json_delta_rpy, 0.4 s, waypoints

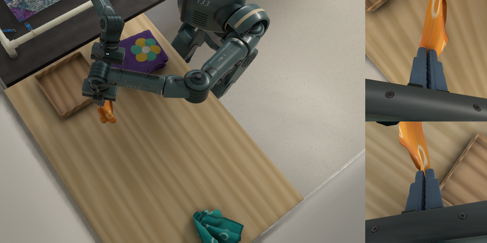R 517 13 1000, 44 29 -85, 71 -69 13, 2. L 584 88 997, 8 -10 -99, -72 69 -12, 3. Base. Camera 789 751 2298, -28 -30 -91, -80 60 4

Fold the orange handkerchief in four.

{"right": {"position": {"x": 25.9, "y": -53.7, "z": -0.6}, "rotation": {"roll": -4.0, "pitch": -3.9, "yaw": 11.0}, "grip": 0.04}, "left": {"position": {"x": 8.9, "y": -40.7, "z": -0.5}, "rotation": {"roll": -4.0, "pitch": -4.2, "yaw": 11.3}, "grip": 0.00}}
